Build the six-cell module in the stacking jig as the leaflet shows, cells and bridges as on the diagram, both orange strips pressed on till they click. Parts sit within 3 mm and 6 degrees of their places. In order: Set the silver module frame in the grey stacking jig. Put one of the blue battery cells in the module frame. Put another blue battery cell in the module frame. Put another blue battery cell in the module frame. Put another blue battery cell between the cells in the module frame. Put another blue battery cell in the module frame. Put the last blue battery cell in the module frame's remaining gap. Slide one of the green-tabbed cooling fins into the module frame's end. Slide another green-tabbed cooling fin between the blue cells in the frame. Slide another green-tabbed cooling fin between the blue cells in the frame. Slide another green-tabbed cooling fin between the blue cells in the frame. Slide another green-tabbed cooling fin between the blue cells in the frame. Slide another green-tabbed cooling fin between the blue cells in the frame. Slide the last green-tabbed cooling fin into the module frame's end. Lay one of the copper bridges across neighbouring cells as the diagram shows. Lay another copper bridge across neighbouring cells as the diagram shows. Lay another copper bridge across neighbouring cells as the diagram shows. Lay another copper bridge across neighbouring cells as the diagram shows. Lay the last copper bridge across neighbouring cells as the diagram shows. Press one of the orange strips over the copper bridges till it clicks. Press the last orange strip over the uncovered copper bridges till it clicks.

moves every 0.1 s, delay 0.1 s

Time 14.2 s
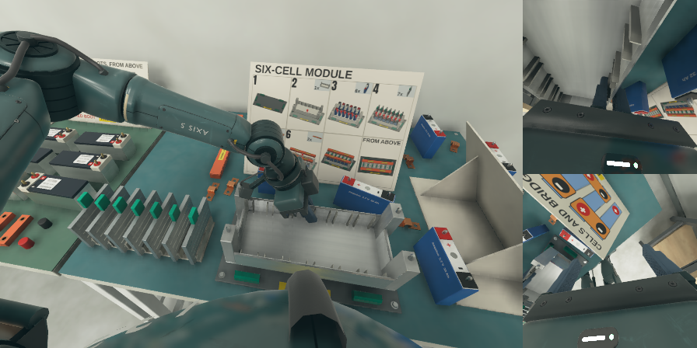C546 R609568282501600501578500438110e634537216 L529606322550586494515497599011e431530321 E510546

L500498499497500500500
L500498498497500500500
hold
hold
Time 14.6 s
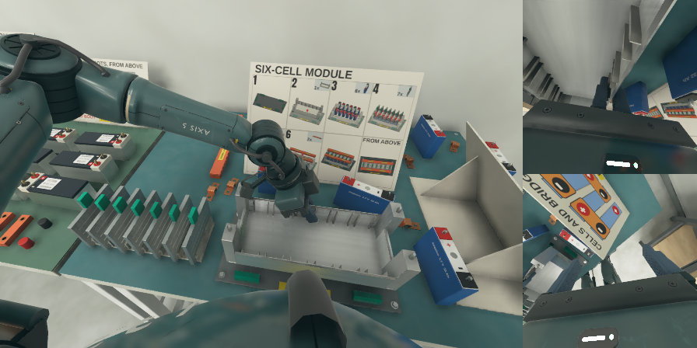C546 R609568282501600501578500438110e634537216 L529606322550586493516499599011e431531321 E510546

hold
L499497499497500500500
L499498499
L499500500
L499504500497500500500
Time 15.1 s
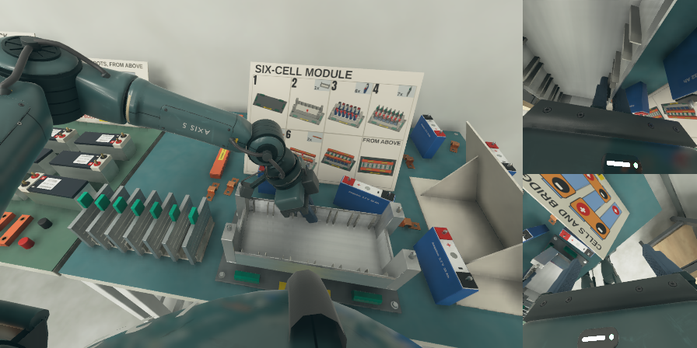C546 R609568282501600501578500438110e634537216 L529606322550586492516500599011e431532321 E510546

L499509499
L499512499497500500500
L499512499
L500510499
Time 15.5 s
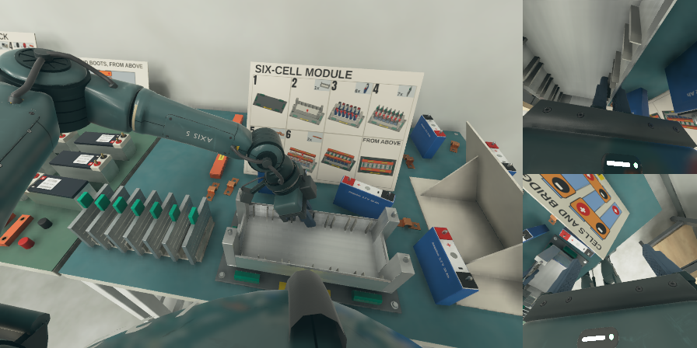C546 R609568282501600501578500438110e634537216 L529612323550586491516501599011e432536321 E510546

L500509499
L499506499
L499504499
L499502499
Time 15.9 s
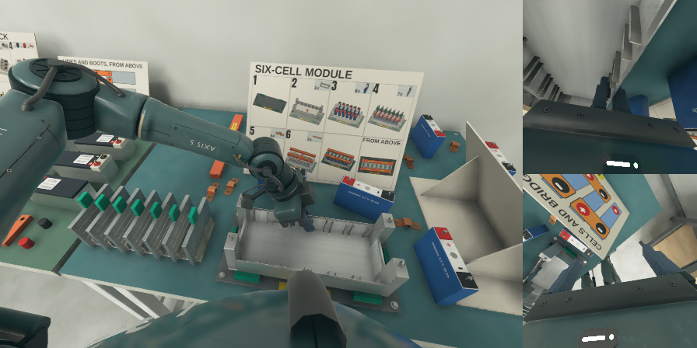C546 R609568282501600501578500438110e634537216 L529616322550586491516501599011e433538321 E510546

hold
L499499499
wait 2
L500502499500500500515
hold
